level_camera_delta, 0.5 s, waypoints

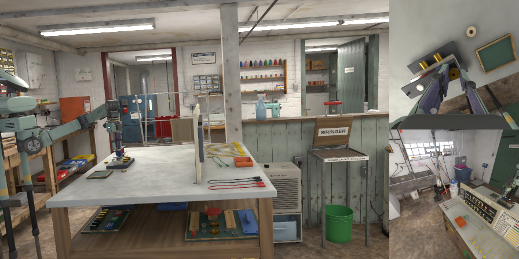R -497 317 1813, 0 100 0, -49 0 -87, 23. Base. Camera 1316, -1 13 99, 100 6 0

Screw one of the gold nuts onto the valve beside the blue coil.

R500499500500397500515
